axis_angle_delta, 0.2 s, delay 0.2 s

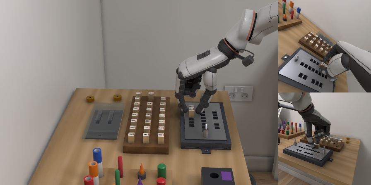R 335 -411 53, 6 -5 -100, 92 -38 7, 7, tips 21 45 177, 22 88 179, 9 60 103, -14 58 91, -30 56 84. Base. Camera 781 586 642, -25 -86 -44, -96 28 -2

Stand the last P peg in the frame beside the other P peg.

position: 0.7 -1.2 3.1; gripper: 0.8; thumb: 0.0 0.0 0.0; index: 0.1 0.0 0.0; middle: -0.1 0.1 0.2; ring: 0.0 0.0 0.2; little: 0.0 0.0 0.0
base: 0.0 0.0 0.0
